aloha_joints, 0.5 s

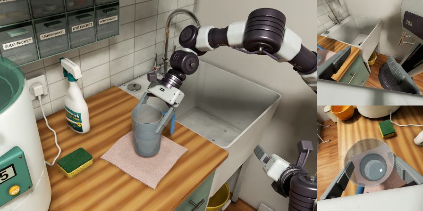R joints 124 -14 135 88 72 -7 -20, 673 -148 472, 51 47 -72, 68 -74 0, 97. L joints 59 51 -33 137 -63 30 -120, 330 46 502, -21 -87 -46, -85 39 -35, 104. Torso joints 658. Camera 715 572 1048, -8 -81 -58, -100 6 7
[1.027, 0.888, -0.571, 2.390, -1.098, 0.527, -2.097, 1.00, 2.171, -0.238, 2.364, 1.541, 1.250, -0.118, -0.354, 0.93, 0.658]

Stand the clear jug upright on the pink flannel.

[1.026, 0.888, -0.570, 2.391, -1.097, 0.528, -2.097, 1.00, 2.149, -0.238, 2.368, 1.537, 1.242, -0.136, -0.360, 0.89, 0.658]
